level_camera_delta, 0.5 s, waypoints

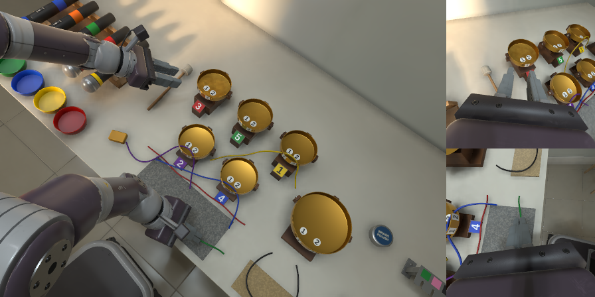R -2 706 75, 58 78 -25, -41 1 -91, 1. L -72 620 473, 80 57 20, 25 -1 -97, 30. Camera 749, 9 91 40, 100 -10 0

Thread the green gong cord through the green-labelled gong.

R500446563501479493499 L499500500501501500500
